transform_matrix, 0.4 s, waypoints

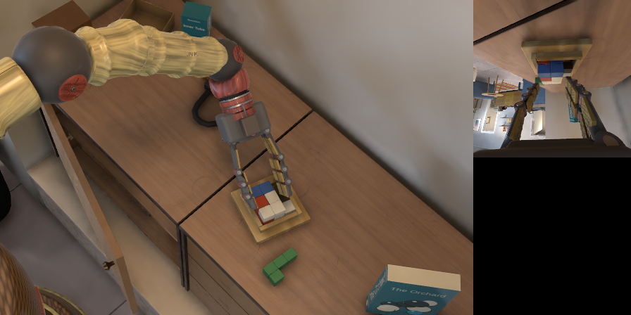R 688 3 77, 5 -79 -61, 100 7 0, 59. Base. Camera 355 -519 1305, 22 44 -87, 93 -38 4
matrix: -0.044 0.998 0.053 0.688 0.607 0.069 -0.792 0.003 -0.793 -0.003 -0.609 0.077; gripper: 0.059
base: 0.000 0.000 0.000

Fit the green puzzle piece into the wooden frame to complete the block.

matrix: -0.043 0.998 0.053 0.686 0.608 0.069 -0.791 0.017 -0.793 -0.002 -0.609 0.119
